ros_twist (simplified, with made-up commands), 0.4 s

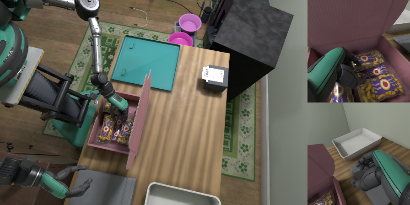R 460 -338 1044, 54 46 -71, 66 -76 1, 34, tips 15 22 125, 21 71 125, 4 71 125, -12 72 122, -28 74 109. L 484 -87 886, 0 -61 -79, -100 1 0, 18, tips 15 -23 125, 15 -69 125, 6 -44 74, -10 -40 66, -21 -39 59. Base. Camera 679 -238 1703, -5 32 -95, 98 21 2

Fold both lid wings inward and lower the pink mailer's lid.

right_twist: {linear: {x: 0.000, y: 0.000, z: 0.000}, angular: {x: 0.00, y: 0.00, z: 0.00}}
right_gripper: {position: 0.035}
right_thumb: {thumb_x: 0.000, thumb_y: 0.000, thumb_z: 0.000}
right_index: {index_x: 0.000, index_y: 0.000, index_z: 0.000}
right_middle: {middle_x: 0.000, middle_y: 0.000, middle_z: 0.000}
right_ring: {ring_x: 0.000, ring_y: 0.000, ring_z: 0.000}
right_little: {little_x: 0.000, little_y: 0.000, little_z: 0.000}
left_twist: {linear: {x: -0.009, y: 0.024, z: 0.071}, angular: {x: 0.00, y: 0.00, z: 0.00}}
left_gripper: {position: 0.019}
left_thumb: {thumb_x: 0.000, thumb_y: 0.000, thumb_z: 0.000}
left_index: {index_x: 0.000, index_y: 0.000, index_z: 0.000}
left_middle: {middle_x: 0.000, middle_y: 0.000, middle_z: 0.000}
left_ring: {ring_x: 0.000, ring_y: 0.000, ring_z: 0.000}
left_little: {little_x: 0.000, little_y: 0.000, little_z: 0.000}
cmd_vel: {linear: {x: 0.000, y: 0.000}, angular: {z: 0.000}}
